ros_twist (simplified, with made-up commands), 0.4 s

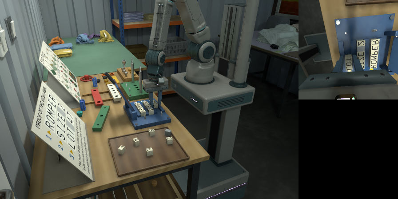R 361 88 48, 0 0 -100, 100 -5 0, 29. Base. Camera 760 981 569, -34 -82 -46, -92 39 -1

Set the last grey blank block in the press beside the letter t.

twist: {linear: {x: -0.004, y: 0.021, z: 0.048}, angular: {x: 0.00, y: 0.00, z: 0.00}}
gripper: {position: 0.029}
cmd_vel: {linear: {x: 0.000, y: 0.000}, angular: {z: 0.000}}
